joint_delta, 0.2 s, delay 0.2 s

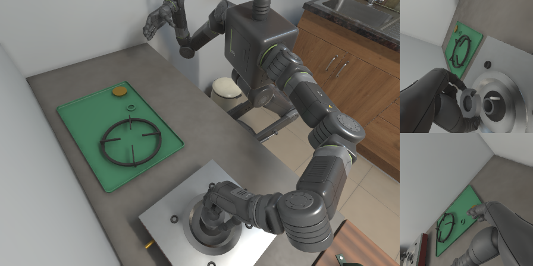R joints 32 30 23 140 79 -90 94, 410 -180 1023, 14 98 -16, 94 -18 -29, 96, tips 15 -12 123, 21 106 124, 4 106 125, -13 107 122, -28 104 102. L joints 119 76 -96 53 130 -89 -107, 505 573 951, 41 3 -91, -16 99 -4, 34, tips 15 -14 124, 15 -79 125, 6 -45 62, -10 -43 56, -22 -41 51. Torso joints 171. Camera 641 677 1456, -31 -53 -79, -91 40 10

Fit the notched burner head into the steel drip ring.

R499499500500500500499500 L492493498483486492475485t501482497i502518497m500501501r500501500l501500500
